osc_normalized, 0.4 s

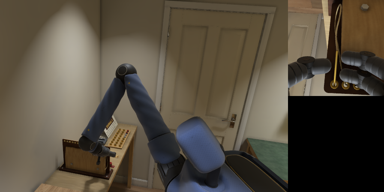R 324 -776 194, -31 -67 -67, 91 -42 0, 14, tips 0 -19 159, 15 17 160, -15 17 160. Base. Camera 442 474 1073, -26 -91 -33, -97 25 7

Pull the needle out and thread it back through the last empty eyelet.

[0.056, 0.107, -0.098, 0.076, -0.037, -0.001, 0.82, 0.000, 0.000, 0.000, 0.000, 0.000, 0.000, 0.000, 0.000, 0.000, 0.000, 0.000, 0.000]
